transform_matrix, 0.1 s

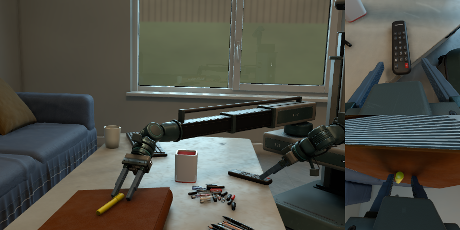R 1075 -70 514, 71 41 -57, -50 87 1, 36. L 506 15 489, 13 -72 -68, -99 -17 0, 80. Camera 1614 821 928, -62 -77 -17, -78 63 2
right matrix: -0.499 -0.496 0.711 1.075 -0.280 0.868 0.410 -0.070 -0.820 0.005 -0.572 0.514; gripper: 0.036
left matrix: 0.115 -0.985 0.126 0.506 -0.669 -0.171 -0.724 0.015 0.735 -0.001 -0.679 0.489; gripper: 0.080

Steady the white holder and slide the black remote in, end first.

right matrix: -0.445 -0.496 0.746 1.075 -0.254 0.868 0.426 -0.070 -0.859 0.000 -0.512 0.528
left matrix: 0.119 -0.985 0.122 0.510 -0.695 -0.170 -0.699 0.004 0.709 -0.002 -0.705 0.482
